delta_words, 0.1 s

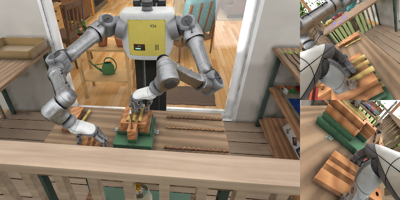R -275 736 719, 0 100 0, 100 0 0, 83, tips 10 -1 133, 25 98 135, 7 98 135, -11 97 131. L -56 632 827, -5 99 12, 99 6 -12, 15, tips 16 -34 134, 26 -66 135, 7 -66 135, -11 -47 60. Base. Camera 1574, -1 57 82, 100 3 0

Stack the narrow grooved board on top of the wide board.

R up 1 close 18t503542497i498481500m500491500r500496500 L right 0 open 3t500500500i500499500m500498500r501503506 B500500500
